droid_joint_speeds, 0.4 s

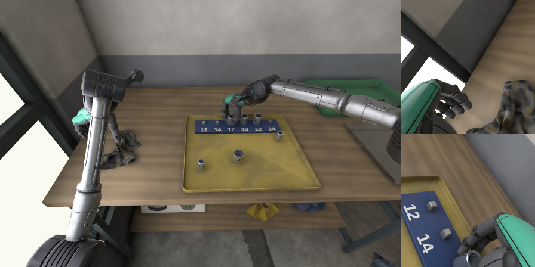R joints 88 30 -99 62 90 -38 0, 664 -122 34, 2 0 -100, 84 55 1, 15, tips 14 29 124, 24 59 125, 5 61 125, -10 43 56, -22 42 51. L joints 31 2 -8 109 -32 -115 48, 506 265 115, 0 1 -100, -50 -87 -1, 60, tips 15 -9 124, 21 -84 126, 4 -85 125, -12 -85 122, -28 -87 109. Torso joints 272. Base. Head -1 39. Camera 125 -1 489, 71 -1 -70, -1 -100 0

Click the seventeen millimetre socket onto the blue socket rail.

[0.05, 0.05, 0.00, 0.09, -0.04, -0.04, 0.07, 0.99, 0.000, 0.000, 0.000, 0.000, 0.000, 0.000, 0.000, 0.000, 0.000, 0.000, 0.000, 0.000, 0.000, 0.000, 0.000, -0.01, 0.00, 0.00, 0.03, 0.00, -0.01, 0.00, 0.37, 0.000, 0.000, 0.000, 0.000, 0.000, 0.000, 0.000, 0.000, 0.000, 0.000, 0.000, 0.000, 0.000, 0.000, 0.000, 0.000, 0.000, 0.000, 0.000, 0.00, 0.00]
